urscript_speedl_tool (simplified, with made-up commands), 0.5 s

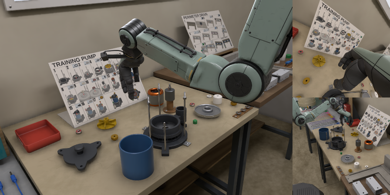R -84 342 842, 4 100 0, -24 1 97, 48, tips 20 22 149, 31 89 150, 8 89 150, -13 48 80. Base. Camera 516, -2 40 91, 100 6 0

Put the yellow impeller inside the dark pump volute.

speedl(in_tool([0.124, 0.098, 0.082, 0.00, 0.04, -0.58]), a=5)
rq_move(179)
set_thumb([0.000, 0.012, -0.001])
set_index([0.000, -0.009, -0.001])
set_middle([0.000, -0.007, 0.000])
set_ring([0.000, 0.000, 0.000])
set_base([0.000, 0.000, 0.000])
